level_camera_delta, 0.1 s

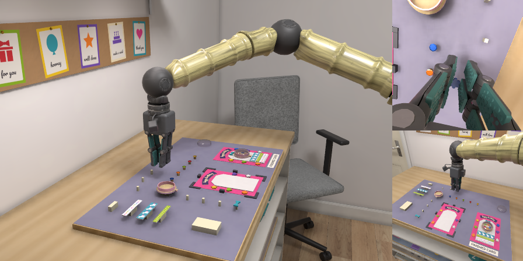R -110 424 1013, -1 100 0, -90 -1 43, 15. Camera 498, 0 31 95, 100 1 0

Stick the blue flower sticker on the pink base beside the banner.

R555497502500500499497
